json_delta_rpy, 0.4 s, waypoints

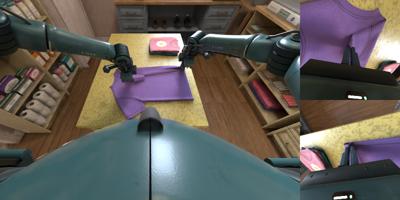R 652 -198 828, 35 1 -94, -94 0 -35, 5. L 546 110 833, 35 0 -94, 94 -1 35, 4. Base. Head 0 56. Camera 100 0 1280, 56 0 -83, 0 -100 0

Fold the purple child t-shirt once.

{"right": {"position": {"x": -0.5, "y": -0.1, "z": -0.5}, "grip": 0.06}, "left": {"position": {"x": -4.0, "y": -0.6, "z": -7.0}, "rotation": {"roll": 0.0, "pitch": 0.4, "yaw": 0.0}, "grip": 0.06}}
